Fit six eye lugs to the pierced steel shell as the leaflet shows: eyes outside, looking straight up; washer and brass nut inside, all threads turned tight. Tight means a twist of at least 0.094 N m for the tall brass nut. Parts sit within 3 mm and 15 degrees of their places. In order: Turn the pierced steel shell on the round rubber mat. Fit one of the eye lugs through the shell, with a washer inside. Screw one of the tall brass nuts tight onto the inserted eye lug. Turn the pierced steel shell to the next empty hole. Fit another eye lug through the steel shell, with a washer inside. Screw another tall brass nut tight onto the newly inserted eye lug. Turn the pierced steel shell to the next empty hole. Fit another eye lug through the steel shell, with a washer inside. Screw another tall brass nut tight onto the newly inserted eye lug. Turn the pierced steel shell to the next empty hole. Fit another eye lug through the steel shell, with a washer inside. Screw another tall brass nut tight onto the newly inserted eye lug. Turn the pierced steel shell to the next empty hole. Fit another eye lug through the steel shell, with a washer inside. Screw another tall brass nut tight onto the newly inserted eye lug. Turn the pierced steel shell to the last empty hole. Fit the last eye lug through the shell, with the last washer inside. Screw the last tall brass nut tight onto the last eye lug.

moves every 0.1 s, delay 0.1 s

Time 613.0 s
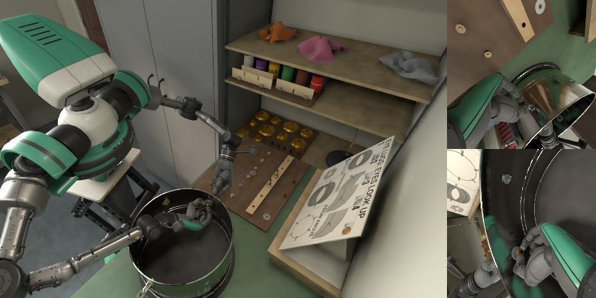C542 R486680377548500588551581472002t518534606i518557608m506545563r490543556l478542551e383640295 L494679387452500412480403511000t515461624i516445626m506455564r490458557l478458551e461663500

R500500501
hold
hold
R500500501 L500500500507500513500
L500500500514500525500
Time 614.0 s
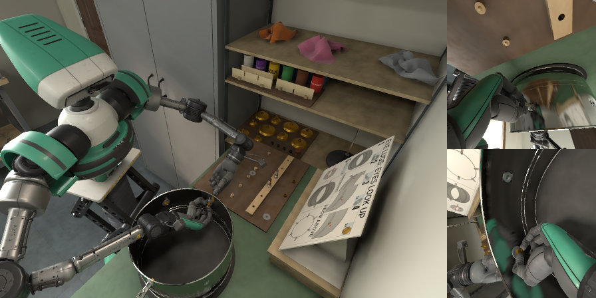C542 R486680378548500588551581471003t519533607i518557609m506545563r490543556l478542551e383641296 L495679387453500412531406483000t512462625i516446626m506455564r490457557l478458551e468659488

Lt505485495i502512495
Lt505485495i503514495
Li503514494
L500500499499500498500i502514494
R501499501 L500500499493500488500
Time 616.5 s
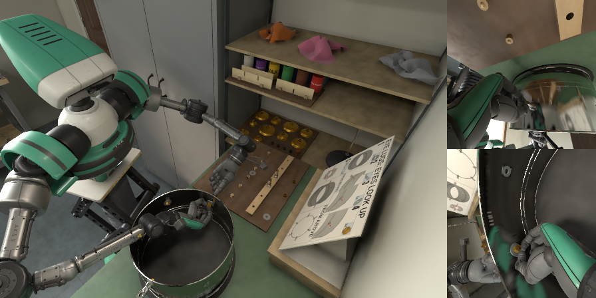C542 R487681379548500588551581472000t517540605i519551607m506545563r490543556l478542551e384642296 L494679387452500412539410479000t516461624i516445626m507455565r490458558l478458552e469658486

Ri501494497 Lm500500499r500500499l500500499
Rt501503499i501495498 Lt501493498i501508497
Lm500501500l500501500
Rt501504498i501494497 Li501507497r500500501
Rt501505497i501494496 L500500499494500491500
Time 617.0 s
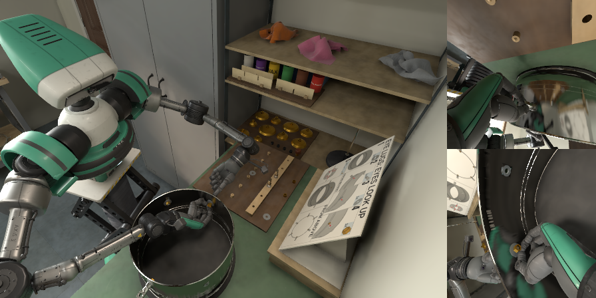C542 R487681379548500588551581472000t518540606i519551608m506545563r490543556l478542551e384642296 L494679387452500412546415475000t515461625i516445625m507455564r490458557l478458551e470657483

L500500500488500479500
R500499502 L499500501490500482500
Rt501504498i501495497 Lt500493498i501509497m500500501l501500501
Lt499494498i501508497l501500500
hold
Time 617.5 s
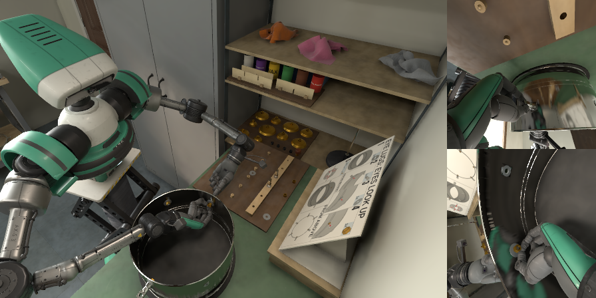C542 R487681379548500588551581471000t518540605i519551608m506545563r490543556l478542551e384642296 L494679387452500412528405485000t516461625i516445625m507456565r490458558l478459552e468659489

R500500500 Lt500494498
hold
Ri501494497
hold
hold
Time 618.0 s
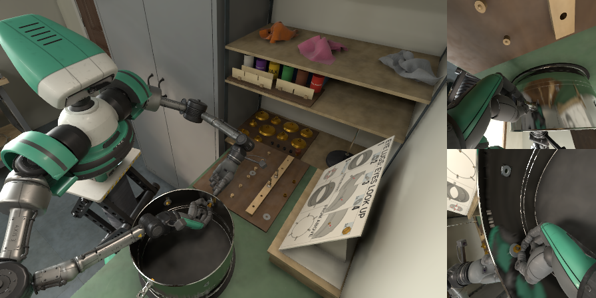C542 R487681379548500588551581472000t518540606i519551608m506545563r490543556l478542551e384642296 L494679387452500412528405485000t515461625i516445625m507456565r490458558l479459552e468659489

Rt501503498i501496497m500499501r500500501l500500501
Rt500498500i500504499m500499505r500500503l501499504
Rt500491502i499512500m500499508r500498507l501498506
Rt500489501i498514500m500499509r500498508
Rt500491501i498512501
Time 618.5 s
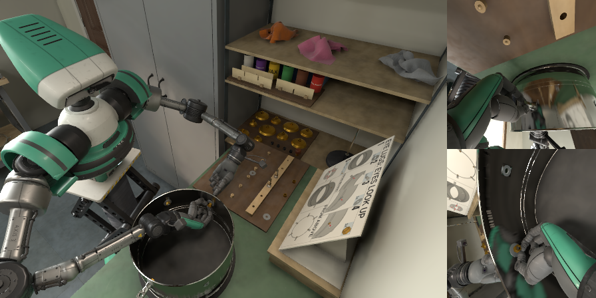C542 R487681379548500588551581472000t518537606i519555607m506544567r490542559l478541554e384642296 L494679387452500412528405485000t515461625i516445625m507456565r490458558l479459552e468659489

Ri499507500r500499503l500500502
Rm500500502r500500502
Ri500499500r500500501l500500502
Rr500500501
hold
R499499499l501499501
R498499498
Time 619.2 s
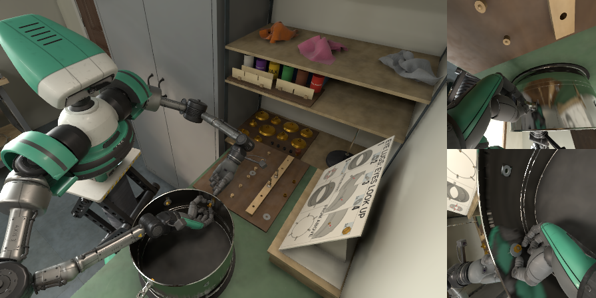C542 R487681379548500588551581472012t518528607i517566608m506543574r490540566l478540559e384642296 L494679387452500412528405485000t515461625i516445625m507456565r490458558l479459552e468659489

R497500496
R496500493
R496499492
R496497492
R496496492
